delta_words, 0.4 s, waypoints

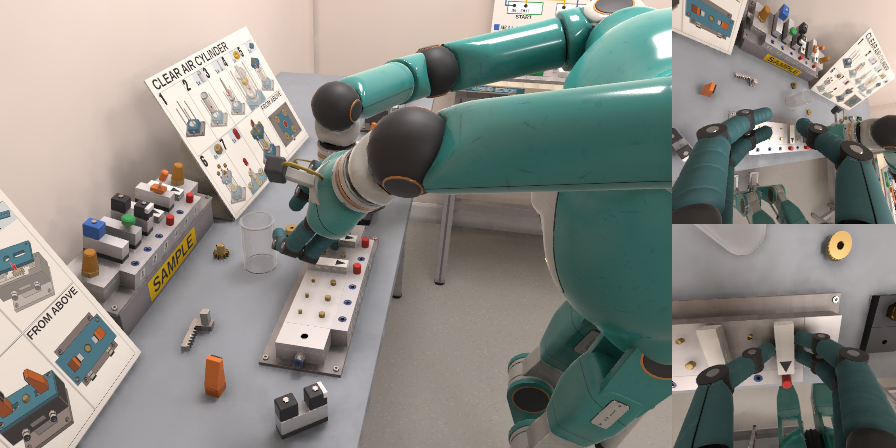R 2 536 825, 1 100 5, 21 -5 98, 21, tips 0 -19 144, 12 19 147, -12 19 147. L -49 350 573, -47 65 60, 19 -59 78, 26, tips 0 22 145, 12 -21 146, -12 -20 146. Base. Camera 1438, 0 53 85, 100 0 0

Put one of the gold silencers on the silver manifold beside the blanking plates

R right 1 up 29 away 9 tipnear 2 ccw 4 tipleft 1 open 3t500497501i500500500m500500500 L right 0 close 1t500499500i500500500m500500500 B500500500
